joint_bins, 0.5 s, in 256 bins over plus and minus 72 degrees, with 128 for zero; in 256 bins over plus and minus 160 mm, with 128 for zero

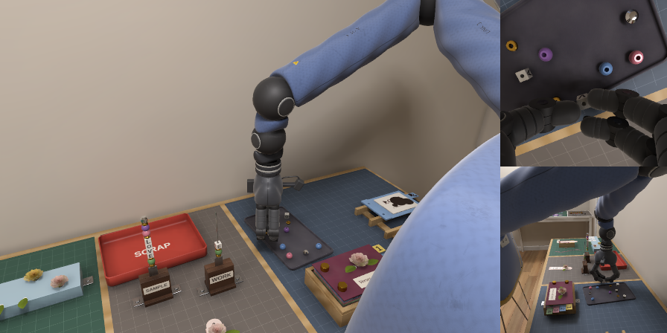R joints 117 25 -119 124 -63 11 37, 608 -58 37, 0 0 -100, -85 52 0, 2, tips 0 -15 159, 15 13 161, -15 8 159. Torso joints 598. Camera -28 330 609, 78 -42 -46, -48 -88 -1

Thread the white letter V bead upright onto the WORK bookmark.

137 124 137 128 124 141 130 0 128 128 128 128 128 128 128 128 128 129
